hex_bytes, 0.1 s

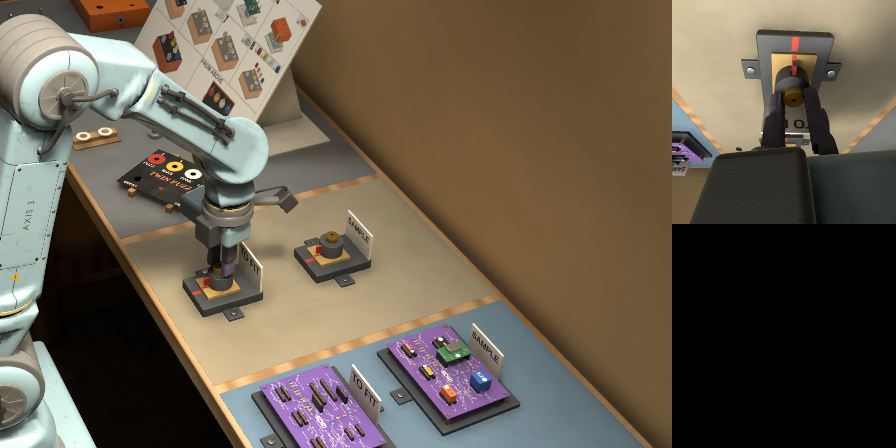R -65 996 1203, 0 100 0, -70 0 72, 19. Camera 1057, 5 60 80, 100 -9 0

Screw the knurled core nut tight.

7FF80080080380B80C878
